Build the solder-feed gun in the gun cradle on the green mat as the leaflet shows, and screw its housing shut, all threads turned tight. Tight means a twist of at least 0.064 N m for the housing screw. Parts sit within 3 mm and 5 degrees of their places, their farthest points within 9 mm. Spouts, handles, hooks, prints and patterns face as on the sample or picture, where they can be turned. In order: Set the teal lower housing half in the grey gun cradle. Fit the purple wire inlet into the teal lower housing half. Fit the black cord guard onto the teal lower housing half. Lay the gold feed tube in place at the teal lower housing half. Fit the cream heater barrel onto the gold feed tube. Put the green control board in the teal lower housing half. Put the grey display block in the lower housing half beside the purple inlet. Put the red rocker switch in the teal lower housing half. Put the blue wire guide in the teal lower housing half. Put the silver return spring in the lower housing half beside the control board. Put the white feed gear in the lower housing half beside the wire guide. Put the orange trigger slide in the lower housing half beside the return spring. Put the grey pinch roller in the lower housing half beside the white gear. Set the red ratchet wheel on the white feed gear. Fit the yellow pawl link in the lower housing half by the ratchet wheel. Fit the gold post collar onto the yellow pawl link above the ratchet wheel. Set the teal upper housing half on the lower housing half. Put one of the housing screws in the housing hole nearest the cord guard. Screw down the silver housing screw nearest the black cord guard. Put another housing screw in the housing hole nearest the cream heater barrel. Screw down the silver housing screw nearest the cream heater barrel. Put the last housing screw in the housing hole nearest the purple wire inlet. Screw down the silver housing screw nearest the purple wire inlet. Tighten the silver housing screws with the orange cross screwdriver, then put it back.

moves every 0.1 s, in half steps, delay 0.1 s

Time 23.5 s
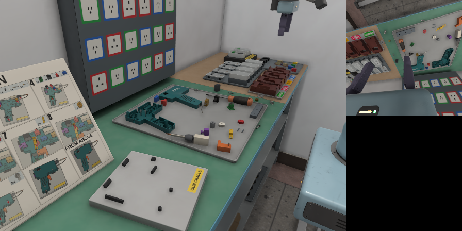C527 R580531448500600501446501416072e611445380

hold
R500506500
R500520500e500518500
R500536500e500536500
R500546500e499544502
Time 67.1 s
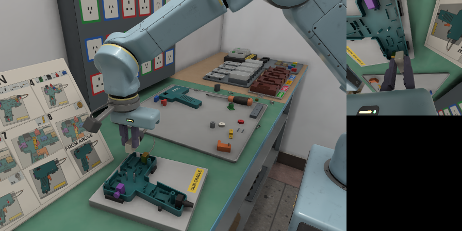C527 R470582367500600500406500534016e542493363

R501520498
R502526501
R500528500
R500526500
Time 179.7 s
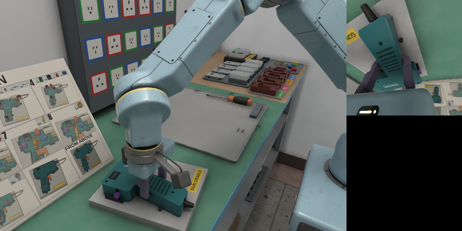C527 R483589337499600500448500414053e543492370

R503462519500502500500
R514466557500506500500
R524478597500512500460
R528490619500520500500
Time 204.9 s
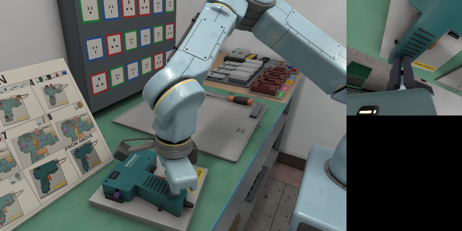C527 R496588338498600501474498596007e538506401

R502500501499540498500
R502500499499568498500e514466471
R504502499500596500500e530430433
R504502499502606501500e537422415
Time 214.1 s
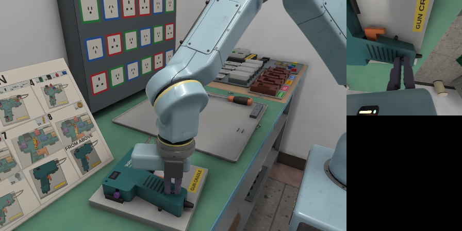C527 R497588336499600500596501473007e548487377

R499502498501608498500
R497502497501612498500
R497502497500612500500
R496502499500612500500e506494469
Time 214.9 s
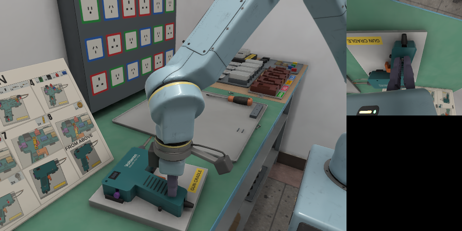C527 R496588336499600500466500406006e552483362

R495502503500612500500
R495502503500612500500
R497502503500612500500
R497502503500610500500e506500470
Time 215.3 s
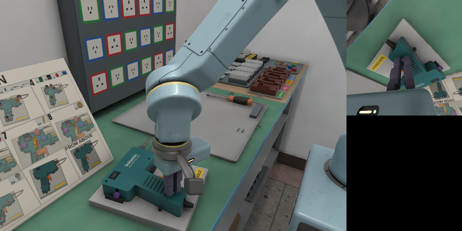C527 R496588336499600500404499471006e554483354

R499502504500608500500
R499500504500610500500
R501500504500608500500
R501500504500590500500
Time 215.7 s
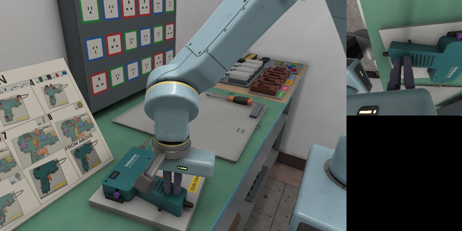C527 R496588337499600500409499541006e556483347

R499500502500564500500
R499500502500534500500
hold
hold
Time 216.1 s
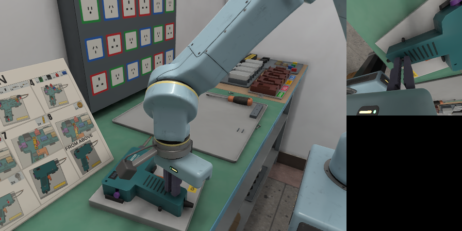C527 R496588337500600500426500567006e556483344

hold
R498500499500500500510
R498500499500500500508
hold
hold
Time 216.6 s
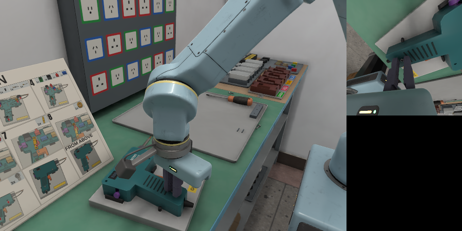C527 R496588337500600500426500567015e556483344

R500500500500480500500
R496498499500436500500
R494496498500400500500
R497496497500384500500
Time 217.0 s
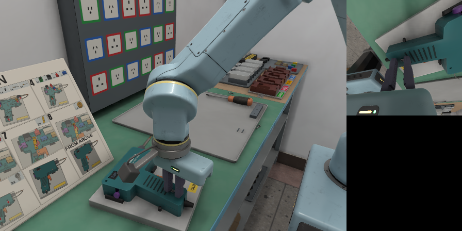C527 R495588337499600500409499541015e555483348

R500498494500382500500
R500500492500384500500
R502502494500384500500
R503500495500382500500
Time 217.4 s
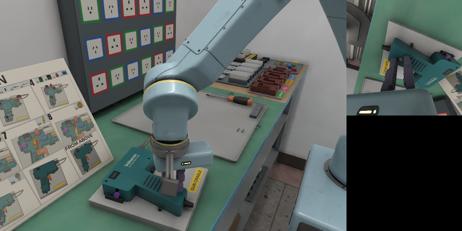C527 R495587336499600500410499456015e553483356

R505500495500382500500
R507500496502382501500e491504541
R507500498502382501500
R506500500500382500500
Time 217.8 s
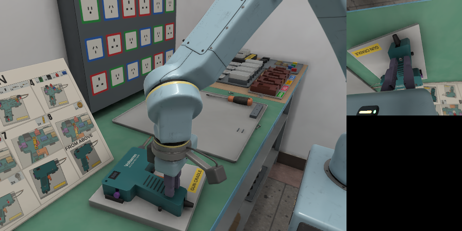C527 R496587335499600501477500403015e552483364

R506502502500384500500
R507502504500382500500
R507500504500382500500
R505500503500384500500
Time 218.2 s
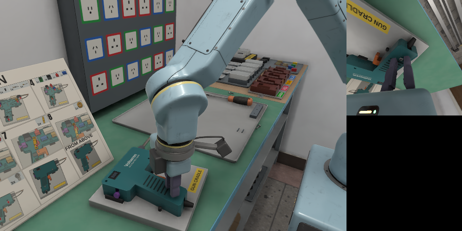C527 R497587335499600500560501420015e550485372

R503500505500388500500
R502500507500388500500
R500500506500388500500
R500500506500388500500
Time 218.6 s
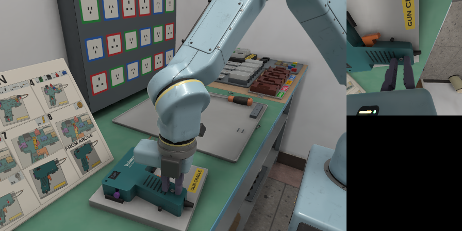C527 R498587337499600500600501492015e548487380

R498500506500394500500
R497500505500392500500
R495502505500394500500e484524537
R495500505500396500500
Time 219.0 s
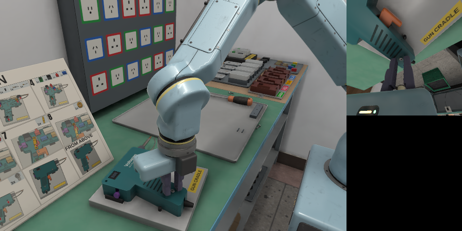C527 R497587338499600501568500573015e545491387

R495500503500396500500e484528537
R496502501500398500500e475548554
R496502501500394500500e465574571
R494502500500406500500e466578566
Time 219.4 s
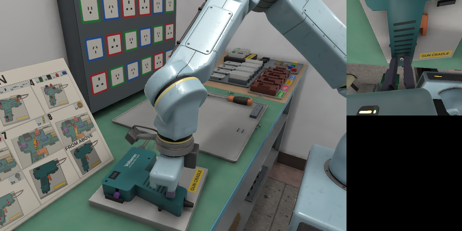C527 R496588338499600501507500600015e540501398

R496500499500446500500e480548536
hold
hold
R500500500500500500500
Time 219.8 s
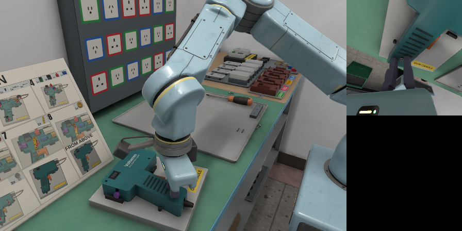C527 R496588338499600500473499596015e538507403

hold
hold
R501502496
R502504494500500500485
hold
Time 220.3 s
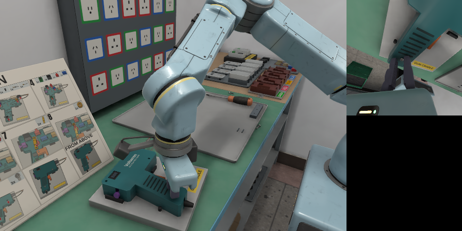C527 R496588338499600500473499596012e538507403

R502502499
hold
hold
hold
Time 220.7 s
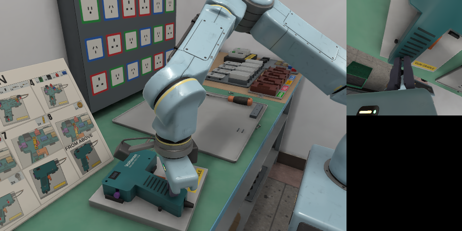C527 R496588338498600500473499596006e538507402

R500502500500504500500
R500502500501520498500
R502502501501540498500
R504502499500568500500e514462469
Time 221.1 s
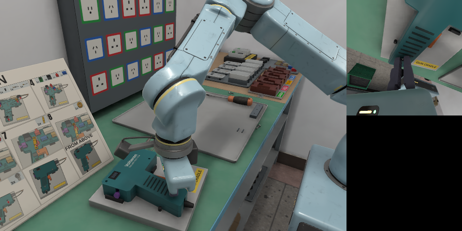C527 R496588338499600500494500600006e538507402

R504504499500594500500e530428435
R504504499502606501500e537420415
R504502499502608501500e535432414
R502502499500608500500
